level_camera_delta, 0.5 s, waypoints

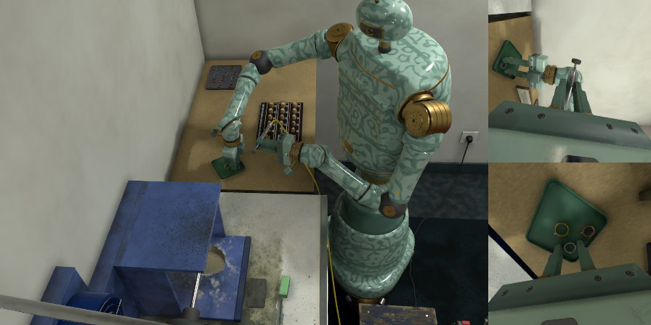R -164 1334 1274, 0 100 1, 34 -1 94, 28. L -55 1140 1178, -92 1 39, -1 -100 1, 15. Base. Camera 1358, -7 72 69, 100 10 0

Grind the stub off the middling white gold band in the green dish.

R500508500500500500500 L500500500501500500485 B500500500
